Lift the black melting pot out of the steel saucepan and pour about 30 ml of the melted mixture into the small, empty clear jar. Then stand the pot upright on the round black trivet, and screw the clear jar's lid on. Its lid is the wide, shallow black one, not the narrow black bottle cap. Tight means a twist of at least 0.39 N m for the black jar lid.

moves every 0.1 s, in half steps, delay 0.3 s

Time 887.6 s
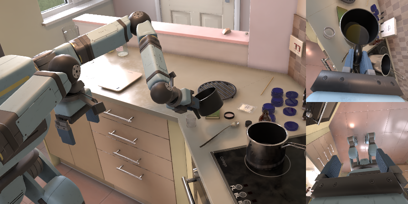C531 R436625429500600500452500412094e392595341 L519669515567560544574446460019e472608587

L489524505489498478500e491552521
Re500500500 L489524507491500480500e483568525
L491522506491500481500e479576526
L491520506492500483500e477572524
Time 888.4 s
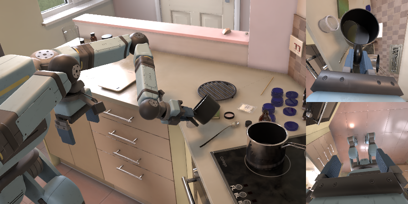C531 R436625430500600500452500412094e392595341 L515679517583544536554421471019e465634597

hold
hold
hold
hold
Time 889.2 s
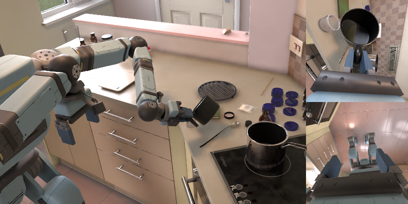C531 R436625429500600500452500412094e392595341 L514680517583543535553420472019e464635597

hold
L496500501498500492500e493516506
L493500504495500489500e481534517
L489502507494502485500e474546519
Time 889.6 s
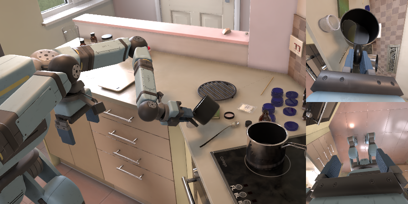C531 R436625429500600500452500412094e392595341 L514680517583543535553420472019e464635597

L489502507494500483500e472550519
L489502507492500483500e472548513
L491500504492500485500e474542512
L495498503495500489500e479534507
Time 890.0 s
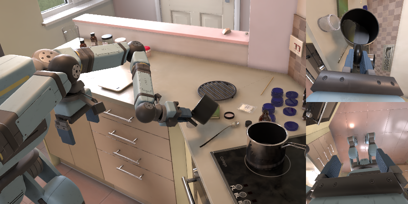C531 R436625429500600500452500412094e392595341 L513680518587536533545414475019e459645601

L497498503498500492500e484524504
L496498501499500494500e490516502
L498500500499500494500e494512501
L498500500e496508501
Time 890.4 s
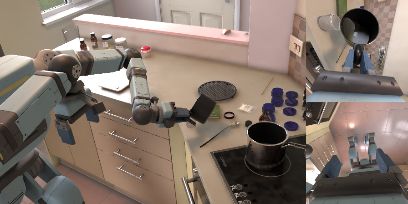C531 R436625429500600500452500412094e392594341 L511680519590531531538410479019e455652603

Le498504500
L498498500500500498500
hold
L500498500501500496500
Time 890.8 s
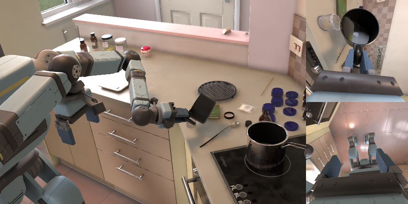C531 R436625429500600500452500412094e392595341 L511681519591529531536409480019e454654603

L500498500
Le496506501
hold
L498498500500500498500
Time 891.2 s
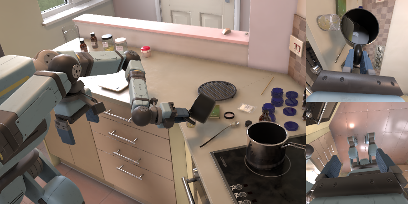C531 R436625429500600500452500412094e392595341 L511680519591528531535408481019e453654603

hold
hold
hold
hold
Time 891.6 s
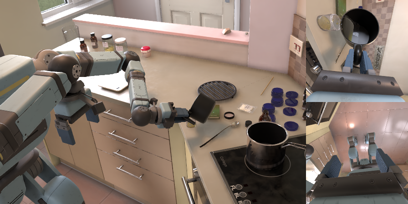C531 R436625429500600500452500412094e392595341 L511680520591528531534408481019e453654603

hold
hold
hold
hold
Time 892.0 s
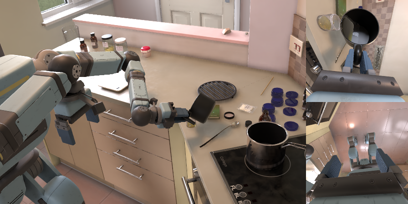C531 R436625429500600500452500412094e392595341 L511680520591528531534408481019e453654603

L500498500499500496500e494510501
Le492516500
L498500500
Le494512499
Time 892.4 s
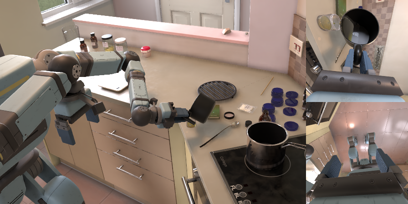C531 R436625429500600500452500412094e392595341 L511680520591527530534408482019e452655603

hold
Le493514498
hold
L498498500499500496500e492514500
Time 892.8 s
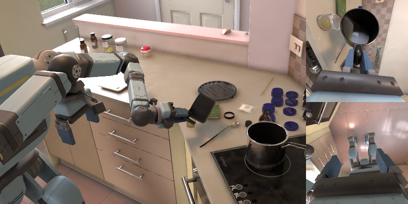C531 R436625429500600500452500412094e392595341 L511681520591527530533407482019e451658604

Le490516500
hold
Le494512499
hold
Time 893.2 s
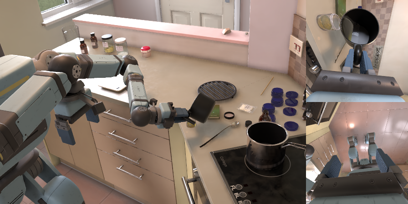C531 R436625429500600500452500412094e392595341 L510680520592526530532407483019e449661604

Le491516498
hold
L498500500501498496500e490518500
Le489518498
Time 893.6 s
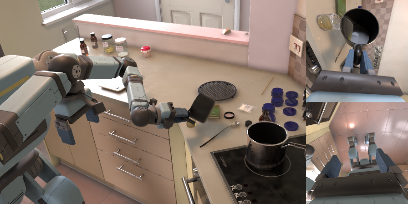C531 R436625429500600500452500412094e392595341 L511680520592526530532407483019e448662604

L498498500500500498500e490514500
L500498500e492512500
Le492514500
L500498500
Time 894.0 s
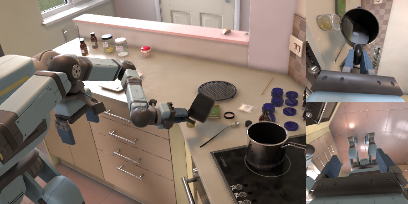C531 R436625429500600500452500412094e392595341 L510680520592525531531407483019e446666603

hold
hold
hold
hold
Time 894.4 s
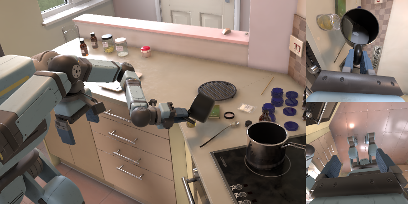C531 R436625429500600500452500412094e392595341 L510680520592525531531406483019e445668603

hold
hold
L498498500500500498500e494508499
L498498500499500496500e489514498
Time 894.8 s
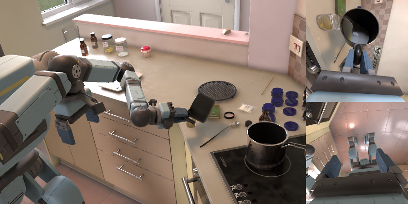C531 R436625429500600500452500412094e392595341 L510680520592525530531406483019e445668603

Le489516498
L498500500501500496500
Le489516498
L500498500500500498500e487520497
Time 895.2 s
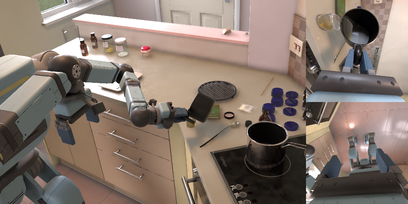C531 R436625429500600500452500412094e392595341 L510680520592524530530406484019e443671603

Le487518497
L498498500
Le489516497
L500500500499500496500e486522495
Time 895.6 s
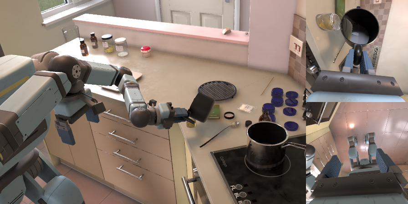C531 R436625429500600500452500412094e392595341 L510680520592523530529406484019e441674602

L500500500e486520495
Le488516495
L498498500e488516495
Le486518495
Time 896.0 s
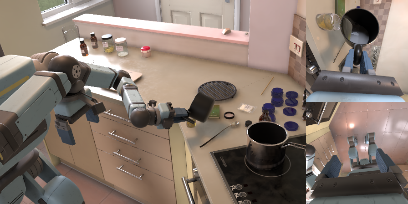C531 R436625429500600500452500412094e392595341 L510680520593523530528405485019e438678602

Le486518495
Le488516495
L498498500501500496500e486516495
Le486518493
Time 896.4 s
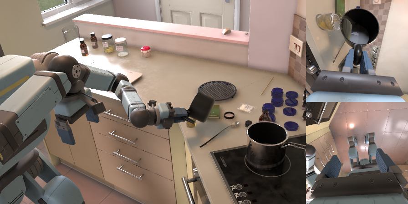C531 R436625429500600500452500412094e392595341 L510680520593523530528405485019e435681600

L498498500500500498500e486518493
L500498500e488518493
L504500499503500503500e493518487
L505500497507500511500e498518484
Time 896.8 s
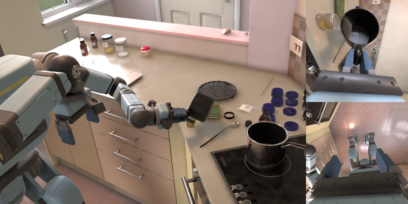C531 R436625429500600500452500412094e392595341 L510680520593522530527405485019e432685599

L507498496511500518500e502520475
L511498493514500523500
L514496490517500527500
L518496489516500525500
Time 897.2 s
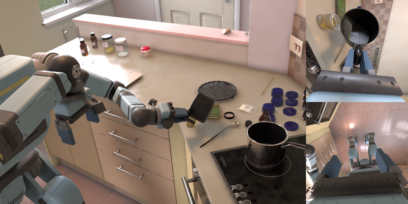C531 R436625429500600500452500412094e392595341 L511680520591528531535408481019e431690595

L515496492513500520500
L509496496509500512500
L504498499503500505500
hold
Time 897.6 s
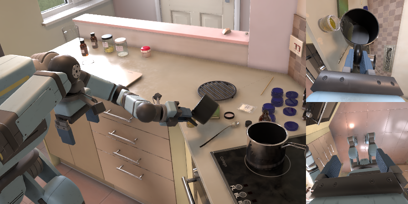C531 R436625429500600500452500412094e392595341 L514680518584542535552419472019e437690589

hold
hold
hold
hold
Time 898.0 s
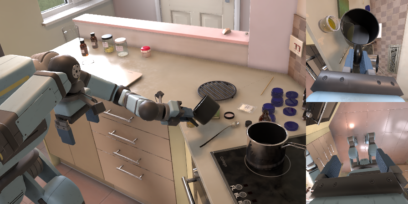C531 R436625429500600500452500412094e392595341 L515680518583544535554421471019e438690589

hold
hold
L500494498505500503500
L501490498507500511500
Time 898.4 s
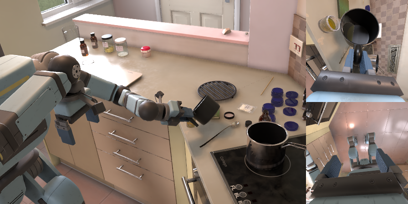C531 R436625429500600500452500412094e392595341 L515680518583544535554421471019e438690589

L505482497511500518500e529488485
L507476496514500525500e538484479
L507472496517500529500e542484471
L509470494517502527500e536496461
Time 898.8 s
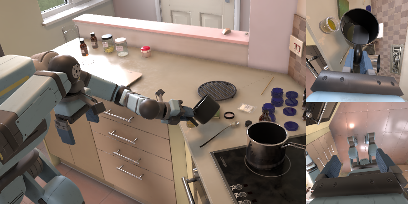C531 R436625429500600500452500412094e392595341 L515678517579549538560427468019e442689586

L510470491515502521500e502552415
L508478498512500518500e462602367
L503488505510498516500e450602352
L507490519511498518500e463568373
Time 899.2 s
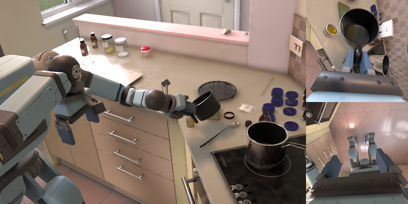C531 R436625429500600500452500412094e392595341 L517671516568559543573445459019e447692575

L517490543513500521500e483534414
L527490570516502523500e493516444
L532494589513502520500e492512459
L532500597510502514500e490510467
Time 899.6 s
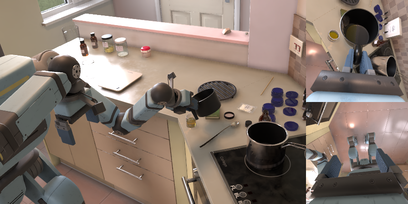C531 R436625429500600500452500412094e392595341 L520669520558565548581461456019e440708549

L532502599511504512500e492508467
L532502599511504512500e501500479
L534504599509502512500
L535502601509502510500
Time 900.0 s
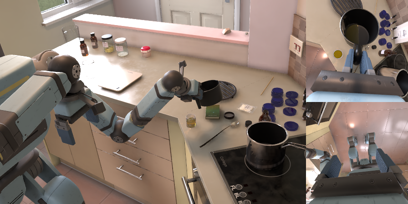C531 R436625429500600500452500412094e392595341 L526669538551569552584474452019e439709542

L533502601511502510500
L532500599511504512500
L534500599509504512500
L533504595509502510500e514476558
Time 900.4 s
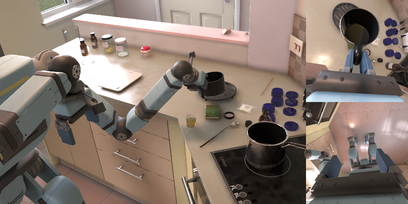C531 R436625430500600500452500412094e392595341 L534670562545570555584487448019e441707547

L528518584508502508500
L520534565508502506500
L510550535
L502554510
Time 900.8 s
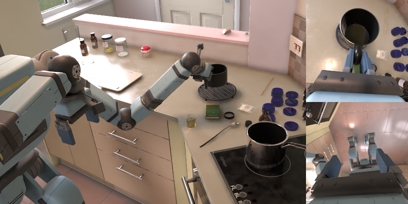C531 R436625429500600500452500412094e392595341 L542673582540571558584497445019e445702558

L500542498
L498526500
L498518500
L500512498500500500500
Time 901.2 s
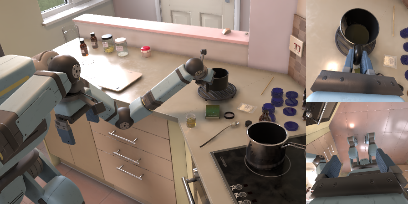C531 R436625429500600500452500412094e392595341 L543683587539571559584500445019e440704559

hold
hold
hold
L500502500498500500540
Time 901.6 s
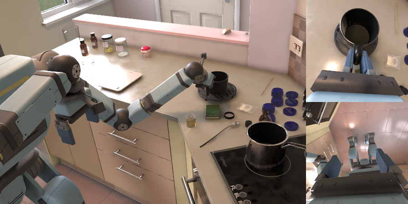C531 R435625429500600500452500412094e392595341 L543686586539570559583500445019e439705559

L500502500498500500540
L500502500500500500539
hold
hold
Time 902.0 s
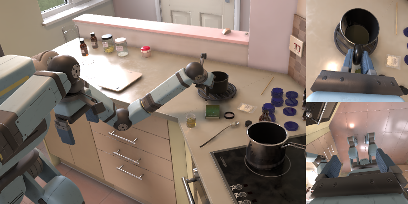C531 R435625429500600500452500412094e392595341 L543686586539571559583500445034e439705559

hold
hold
hold
L497496497
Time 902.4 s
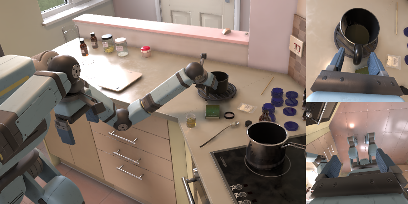C531 R435625429500600500452500412094e392595341 L543686586539571559583500445062e439705559

L493486489
L486470475
L475450457499502502500
L478448450498508507500
